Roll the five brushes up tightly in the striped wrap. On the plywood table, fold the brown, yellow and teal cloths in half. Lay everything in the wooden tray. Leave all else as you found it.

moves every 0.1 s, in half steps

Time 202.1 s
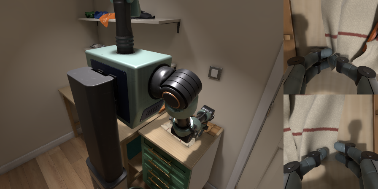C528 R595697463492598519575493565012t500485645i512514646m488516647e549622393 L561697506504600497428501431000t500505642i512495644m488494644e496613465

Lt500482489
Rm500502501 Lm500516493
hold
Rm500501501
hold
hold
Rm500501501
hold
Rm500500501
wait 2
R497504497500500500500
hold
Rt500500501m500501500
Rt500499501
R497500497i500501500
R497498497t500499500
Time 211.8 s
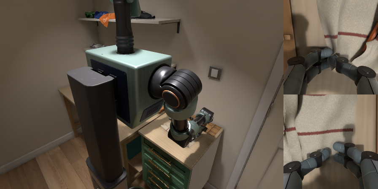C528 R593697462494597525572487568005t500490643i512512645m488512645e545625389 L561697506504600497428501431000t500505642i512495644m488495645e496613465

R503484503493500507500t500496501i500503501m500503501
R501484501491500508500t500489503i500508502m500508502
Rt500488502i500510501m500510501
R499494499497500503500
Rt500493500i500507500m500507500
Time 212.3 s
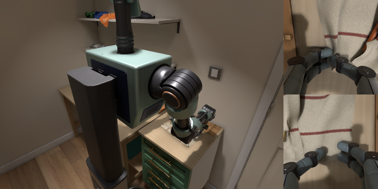C528 R593694463488597520573495568025t500478645i512520646m488520646e549623392 L561697506504600497428501431000t500505642i512495644m488495645e496613465

Rt500494500i500506500m500506500
Rt500494500i500506500m500506500
R499496499t500493500i500506500m500507500
R499496499499500501500i500505500
Rt500494500i500506500m500506500
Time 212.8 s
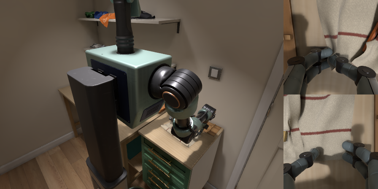C528 R593694463487597519573496568042t500469645i512529646m488529646e549622392 L561697506504600497428501431000t500505642i512495644m488495645e496613465

hold
Rt500495500i500506500m500505500
Rm500504500
Rt500495500i500506500m500506500
Rt500496500
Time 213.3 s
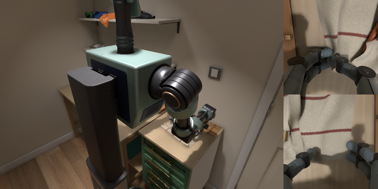C528 R593694463487597519573496568055t500463645i512536646m488536646e549622392 L561697506504600497428501431000t500505642i512495644m488495645e496613465

R500496500499500501500t500494500i500506500m500506500
Ri500504500
Rt500494500i500505500m500506500
Ri500504500
R497500500499500501500t500494500i500506500m500506500
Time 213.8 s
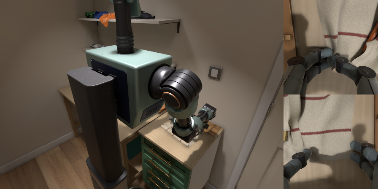C528 R594694463487597518573497568068t500456645i512542646m488542646e550622393 L561697506504600497428501431000t500505642i512495644m488495645e496613465

Rt500496500
R500498500t500495500i500506500m500506500
R500500500499500501500m500504500
R500502500t500496500i500504500m500504500
R499508499t500497500i500503500
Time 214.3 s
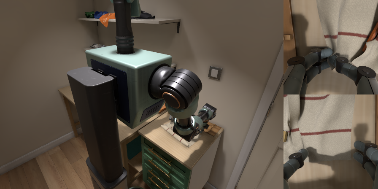C528 R594694463485597517573499568083t500450645i512550647m488550646e551621394 L561697506504600497428501431000t500505642i512495644m488495645e496613465

R499510499m500502500
R499508499
R500504500
hold
R499500499
hold
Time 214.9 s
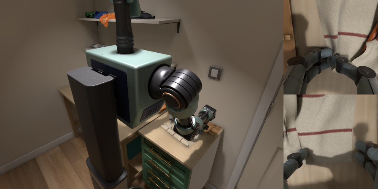C528 R594697463485597517573499568086t500448645i512551647m488551646e552621394 L561697506505600497428501431000t500505642i512495644m488495645e496613465

hold
R497500497t500502500i500498500m500499500
R496500496t500503500i500497500m500497500
R495498494t500505500
R493498495t500507500i500496500m500494500
R495500497t500509500i500494500m500493500
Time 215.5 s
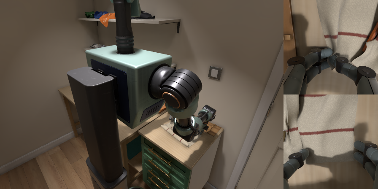C528 R593697462486598517573499568079t500452645i512548647m488549646e551621393 L561697506504600497428501431000t500505642i512495644m488495645e496613465

R495500497t500505500i500496500m500495500
R495500494t500506500i500495500m500493500
R495500494t500502500i500497500m500495501
R496500496500500500500t500507499i500493500m500490500
R496500496t500499500i500497500m500495500
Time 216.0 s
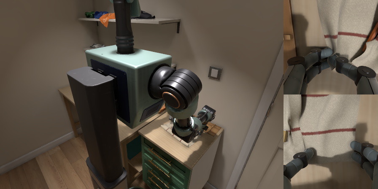C528 R592697462486598517573499568067t500460645i512543647m488545646e550622393 L561697506505600497428501431000t500505642i512495644m488495645e496613465

R493500495t500503500i500498500m500497500
R493500495500500500500t500498500i500499500m500497500
Rt500499500
R496500496t500501500i500497500m500495500
R495500494t500503500i500498500m500498500
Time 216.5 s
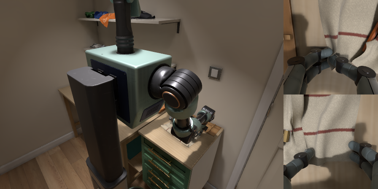C528 R592697461486598517573498568062t500461645i512539647m488541646e549623392 L561697506505600497428501431000t500505642i512495644m488495645e496613465

R495500494501500501500t500507499i500496499m500496500
R495500497t500510499i500493499m500493500
R495500497500500500500t500509499m500492500
R497500497t500508499i500494500m500491500
R499500499500500500500t500507499i500494500m500491500
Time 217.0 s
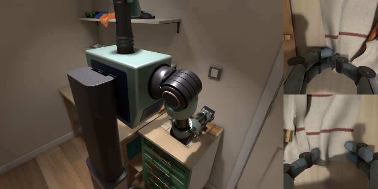C528 R591697460486597518573498568045t500472644i512532646m488536646e547624391 L561697506504600497428501431000t500505642i512495644m488495645e496613465

R500500500i500494500m500492500
R500500500t500505500i500494500m500492500
R501500501500500500500
Rt500504500i500496500m500493499
R500500500t500502500
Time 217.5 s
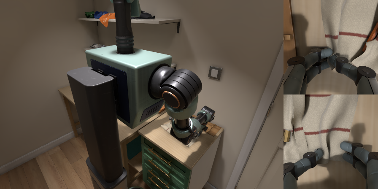C528 R591697461487597518573497569030t500479644i512524646m488528646e548623391 L561697506504600497428501431000t500505642i512495644m488495645e496613465

R500500500m500496500
R501498501
R501498501t500499501m500499501
hold
R499500499501500499500t500499501m500501501
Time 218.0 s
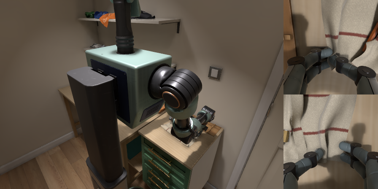C528 R592697461487597518573497568027t500479644i512522646m488524646e549623392 L561697506505600497428501431000t500505642i512495644m488495645e496613465

R499500499i500500501
hold
hold
Rt500499500
R499500499501500499500t500498501m500498501
hold
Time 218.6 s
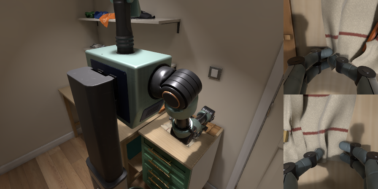C528 R592697461488597519573496568028t500478645i512523647m488523646e548623391 L561697506504600497428501431000t500505642i512495644m488495645e496613465

R499500499501500499500t500500501i500498500m500497501
Rt500503500m500499500
R497502497501500499500t500507498i500495499m500496499
R497502497503500497500t500510497i500493498m500493498
Rt500509497i500493498
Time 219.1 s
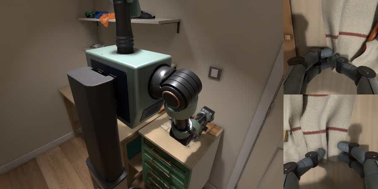C528 R592697461489597521573493568019t500483644i512518646m488520646e547624390 L561697506504600497428501431000t500505642i512495644m488495645e496613465

R496500498503500497500i500495499m500494499
Rt500504499i500496499m500496499
R499498499503500497500i500497500m500497500
R499498499503500497500t500502500i500497500m500497500
R499498499504500496500t500500501i500500501m500499501
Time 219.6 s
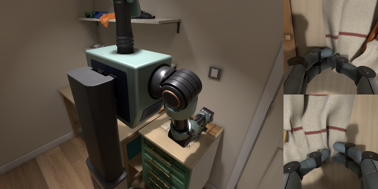C528 R592697461491597523573490568007t500489642i512512645m488514645e545625389 L561697506504600497428501431000t500505642i512495644m488495645e496613465

R499498499504500496500t500498502i500501501m500501501
Rm500501501
Rt500500501i500500501
Ri500499500m500499500
hold
R497500500t500501500i500498500m500498500
R495500497501500499500
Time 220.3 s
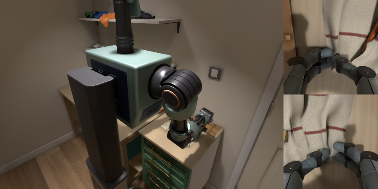C528 R592697461493597525572488568006t500489644i512512646m488513646e544626388 L561697506504600497428501431000t500505642i512495644m488495645e496613465

R493500495503500497500t500502500i500498500m500498500
R493500493503500497500t500502499i500497499m500497499
R493502493503500497500t500503499i500497499m500496499
R492502494503500497500t500504499i500496499m500496499
R493500495m500496499
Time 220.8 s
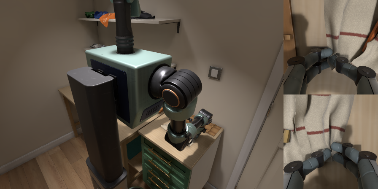C528 R590697460495596528572484568000t500493643i512508645m488511645e541627385 L561697506505600497428501431000t500505642i512495644m488495645e496613465

Rt500503499i500497499m500496499
Rt500503499i500497499m500496499
hold
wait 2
Rt500508496i500494497m500492497
Rt500516491i500487494m500485494
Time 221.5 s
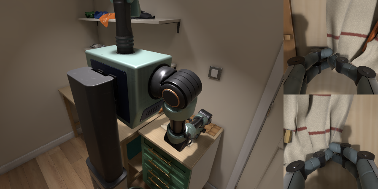C528 R590697460496596528572484568000t500496642i512505644m488508645e540627385 L561697506505600497428501431000t500505642i512495644m488495645e496613465

Rt500517490i500486494m500484493
Rt500517490i500488494m500484493
Ri500488494m500484492
hold
Ri500488494m500483493
R499498499 L499496499
R499494499 L499492499499500499500
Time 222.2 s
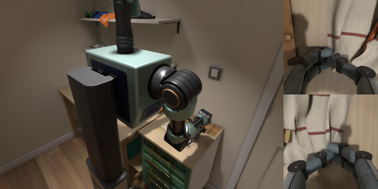C528 R590697460496596528572484568000t500498642i512502643m488507645e540627385 L561697506504600497428501431000t500505642i512495644m488495645e496613465

R500488500t500517490i500488494m500483492 L499486499497500497500
R501480501499500501500t500515491i500489495m500485493 L496482498499500496500
R501476499498500504500t500510495i500494497m500490495 L495480497498500494500
R503478497500500506500t500505498i500497499m500494497 L495478497496500493500
R503480497500500506500m500494498 L493478498495502491500
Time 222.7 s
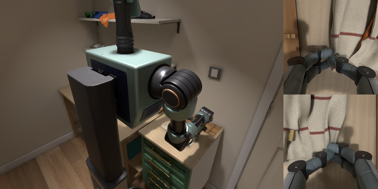C528 R591693459493596527572486568000t500498642i512502644m488507645e541627385 L560693506509599495428503431000t500505642i512495644m488495645e492616463

R501478499500502508500 L493480498495502491500
R501480499498502507500 L492482497496502493500
R502482496498502507500m500493497 L492480494496502493500
R499482496498502507500 L491480492496502493500
R499480496497500505500 L491482492498502494500
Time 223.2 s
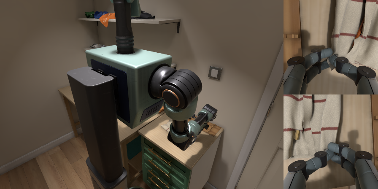C528 R591689459487596526574492567000t500498643i512503644m488507646e544626386 L559688505516598491427505432000t500505642i512495644m488495645e487620461

R497486497497500503500 L491488492496502496500
R497492497499502501500 L495492497
hold
R499496499
hold
hold
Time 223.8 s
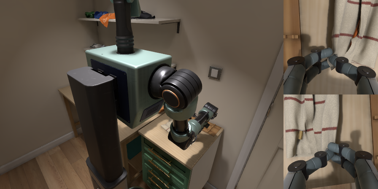C528 R591686459486596524575495566000t500498643i512503644m488507646e545626386 L558686504518598489427506432000t500505642i512495644m488495645e486621460

hold
R497494497499500501500 L497492497
R496490496500500503500 L493486495499502499500
R492480491501502504500 L486478491497502497500
R485474486500502506500 L482474486496502498500m500515492
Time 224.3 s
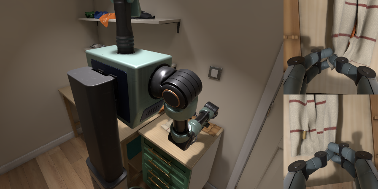C528 R590684458484596524575496566000t500498643i512503644m488507646e545626385 L557684503519597488426506433000t500505642i512495644m488495645e484622459

R484474485498502507500 L481472485496502498500
R484476485498500507500 L478472482496504498500
R483478481498500507500 L476474482493504498500
R481484482498500507500 L477480480492502500500
R485488486 L482486486
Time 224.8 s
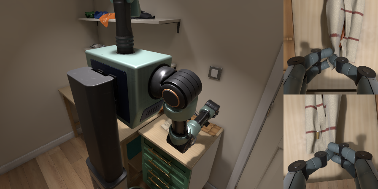C528 R585678453478595523576502565000t500498643i512503644m488507646e543627383 L551677498520596482424503435000t500505642i512495644m488495645e480624455

R491492490500500503500 L488490492
L493494495499502501500
hold
hold
hold
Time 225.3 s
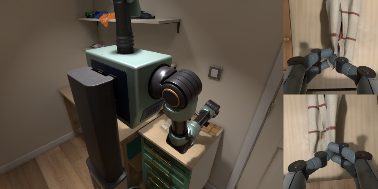C528 R585677452477595523576503565000t500498643i512503644m488507646e542628382 L550676497519596481424502435000t500505642i512495644m488495645e479625455

hold
R497498497
R495496494 L496496496499500499500
R491496492500500503500 L489496491497500500500
R484496488500502506500 L480494483494500500500
